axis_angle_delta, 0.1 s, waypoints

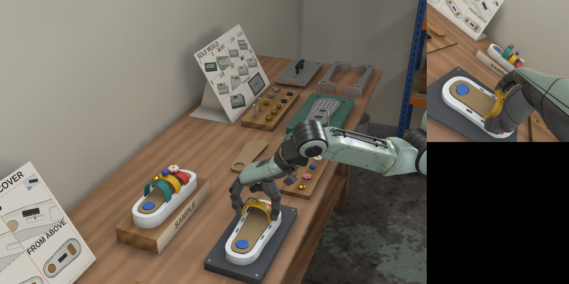R 471 454 91, 1 -1 -100, 97 23 1, 74, tips 20 8 149, 31 101 150, 8 101 150, -14 51 68. Base. Camera -125 1301 879, 57 -66 -49, -77 -64 -4

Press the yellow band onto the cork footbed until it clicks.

position: 0.0 -0.1 0.0; rotation: 0.68 0.70 0.22 0.7; gripper: 6.0; thumb: 0.0 1.5 0.0; index: -0.1 -0.8 -0.1; middle: 0.0 -0.6 -0.1; ring: 0.0 -0.1 0.1
base: -0.1 0.0 0.0
